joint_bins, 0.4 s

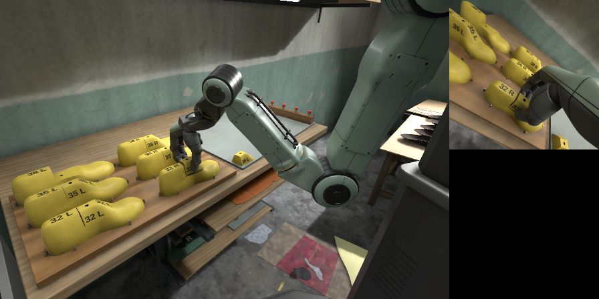R joints -64 3 132 -22 -105 26, 318 362 85, -3 -2 -100, 90 44 -3, 30, tips 20 31 148, 30 79 150, 8 80 150, -13 51 68. Torso joints 662. Base. Camera -256 448 444, 83 -28 -48, -31 -95 2

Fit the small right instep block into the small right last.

127 127 125 127 132 131 33 128 128 128 128 128 128 128 128 128 128 128 128 128 128 128 128
